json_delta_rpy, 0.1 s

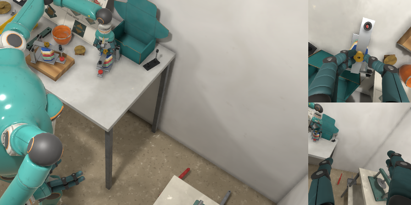R 155 -370 347, 90 42 -9, 40 -76 52, 126, tips 0 -75 146, 12 74 147, -12 74 147. L 454 318 116, 1 1 -100, -91 41 -1, 16, tips 0 17 145, 12 -15 146, -12 -16 146. Base. Camera 143 -971 1629, 25 51 -83, 95 -30 10

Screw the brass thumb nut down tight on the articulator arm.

{"left": {"rotation": {"roll": 0.0, "pitch": 0.2, "yaw": 1.9}, "grip": 0.15, "thumb": {"thumb_x": 0.0, "thumb_y": 1.3, "thumb_z": 0.0}, "index": {"index_x": 0.0, "index_y": -1.3, "index_z": 0.1}, "middle": {"middle_x": 0.0, "middle_y": -1.3, "middle_z": 0.2}}}
